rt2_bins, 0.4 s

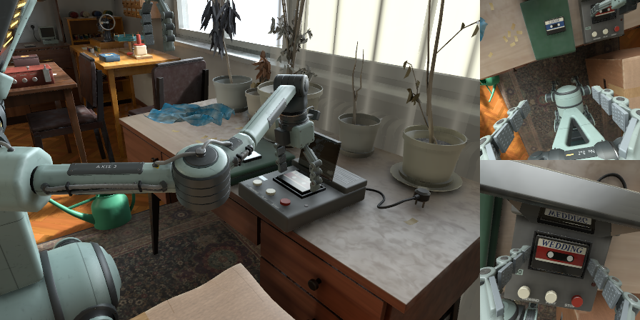R 713 -250 63, 16 0 -99, 0 -100 0, 110. L 481 14 370, 0 0 -100, 0 -100 0, 116. Camera 159 -850 492, 49 76 -42, 84 -54 -1

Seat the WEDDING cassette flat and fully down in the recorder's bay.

0 129 128 137 128 154 128 13 128 128 128 128 128 128 0
